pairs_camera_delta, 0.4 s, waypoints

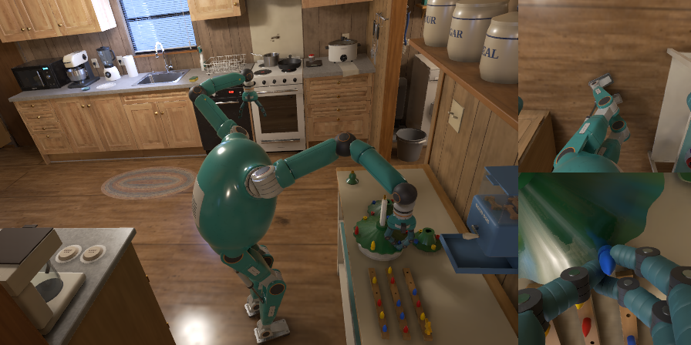R 505 259 1194, 15 81 56, 97 -1 -25, 0, tips 0 -8 143, 12 12 147, -12 -2 142. L -40 -338 1942, 11 84 53, 98 -2 -18, 126, tips 0 75 145, 12 -74 147, -12 -74 147. Base. Camera 1000, -12 -84 -53

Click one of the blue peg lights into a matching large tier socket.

R: position x=+0 y=+5 z=+3 rotation rx=+0.1 ry=-0.2 rz=+0.3 thumb thumb_x=+0 thumb_y=+12 thumb_z=-5 index index_x=+0 index_y=-11 index_z=-4 middle middle_x=+0 middle_y=-5 middle_z=-2 | L: position x=+1 y=+0 z=-1 rotation rx=+0.0 ry=+0.0 rz=+0.1
